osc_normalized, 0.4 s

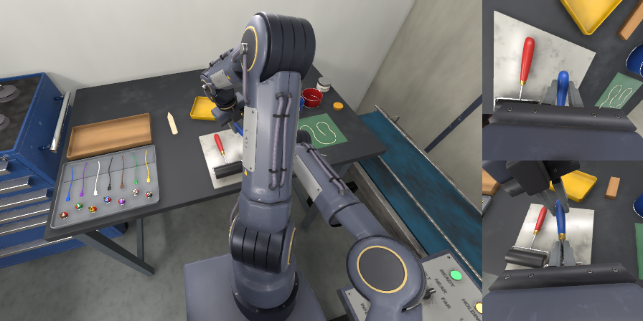R 137 547 95, -24 66 -71, 94 34 0, 4. L 102 638 91, 26 5 -96, 90 34 26, 20. Camera -13 76 671, 13 58 -81, 98 -22 0

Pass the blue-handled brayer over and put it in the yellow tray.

[-0.002, -0.002, 0.002, 0.000, 0.000, 0.000, 0.46, 0.000, 0.000, 0.000, 0.000, 0.000, 0.000, 1.00]
